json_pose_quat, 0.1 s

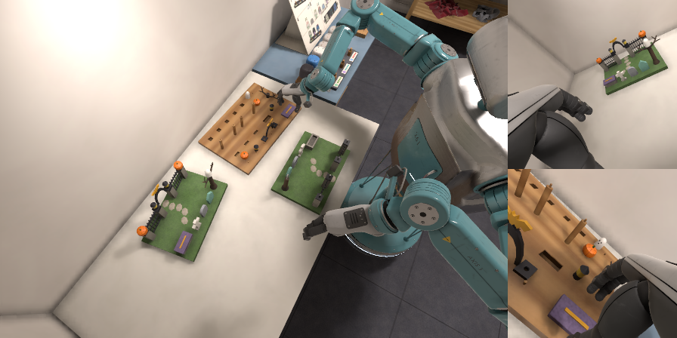R 533 -339 56, 0 0 -100, 76 -65 0, 60, tips 15 9 125, 21 84 126, 4 84 126. L 548 257 323, 0 0 -100, -100 0 0, 96, tips 15 12 123, 21 -106 124, 4 -106 125. Base. Camera 729 392 941, -2 -45 -89, -100 9 -2
{"right": {"position": [0.533, -0.339, 0.056], "rotation": [0.000, 0.908, 0.419, -0.002], "gripper": 0.060, "thumb": [0.015, 0.009, 0.125], "index": [0.021, 0.084, 0.126], "middle": [0.004, 0.084, 0.126]}, "left": {"position": [0.548, 0.257, 0.323], "rotation": [0.000, 0.707, -0.707, 0.000], "gripper": 0.096, "thumb": [0.015, 0.012, 0.123], "index": [0.021, -0.106, 0.124], "middle": [0.004, -0.106, 0.125]}, "base": [0.000, 0.000, 0.000]}

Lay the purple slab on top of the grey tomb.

{"right": {"position": [0.533, -0.339, 0.055], "rotation": [0.001, 0.910, 0.415, -0.002], "gripper": 0.057, "thumb": [0.015, 0.011, 0.125], "index": [0.021, 0.082, 0.126], "middle": [0.004, 0.081, 0.126]}}
